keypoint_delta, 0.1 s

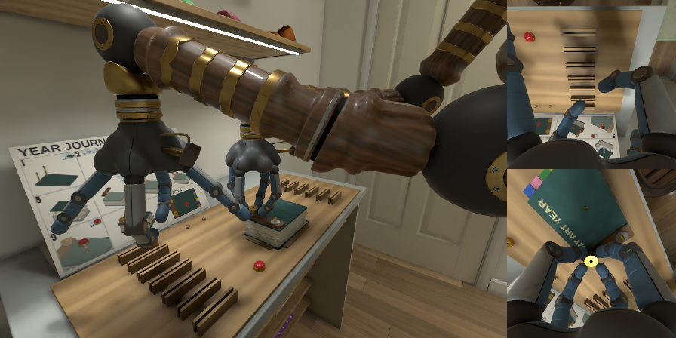R -2 273 546, 0 100 0, -50 0 -86, 30, tips 0 -25 179, 25 0 179, 0 25 179, -25 0 179. L -162 212 341, 1 100 -1, 12 -1 -99, 38, tips 0 29 163, 146 0 158, 0 -29 163, -146 0 157. Base. Camera 1168, 0 30 95, 100 1 0

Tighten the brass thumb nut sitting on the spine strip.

R500500501479500510521500487t500500500i500500500m500499500r501500500 L500500500499500504500500495t500500500i500500500m500500500r500500500 B500500500
